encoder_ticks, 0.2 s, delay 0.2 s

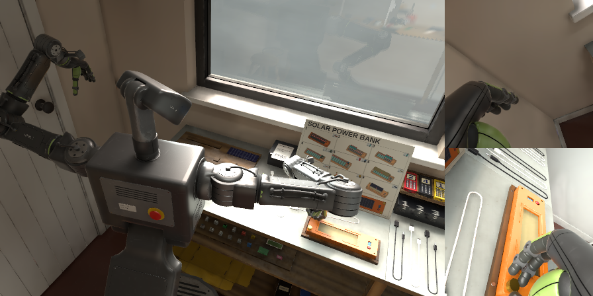R joints 86 85 -111 115 58 -100 150, 290 -512 48, 0 -3 -100, -43 -90 3, 13, tips 10 33 123, 24 65 125, 6 58 123, -10 43 56, -22 41 51. L joints 113 83 -71 102 90 -96 18, 402 446 394, 0 0 -100, -100 0 0, 96, tips 15 12 123, 21 -106 124, 4 -106 125, -13 -107 122, -28 -104 102. Torso joints 390. Base. Camera -596 -346 1006, 77 17 -62, 24 -97 3
3022,3017,781,3360,2706,907,3759,13,10,33,123,24,65,125,6,58,123,-10,43,56,-22,41,51,3335,2996,1246,3206,3068,956,2255,96,15,12,123,21,-106,124,4,-106,125,-13,-107,122,-28,-104,102,390,0,0,2048

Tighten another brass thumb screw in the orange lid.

3040,3231,718,3507,2393,1227,3250,12,10,33,123,24,63,125,7,59,124,-10,43,56,-21,41,51,3330,2996,1251,3206,3067,956,2255,96,15,12,123,21,-106,124,4,-106,125,-13,-107,122,-28,-104,102,390,0,0,2048
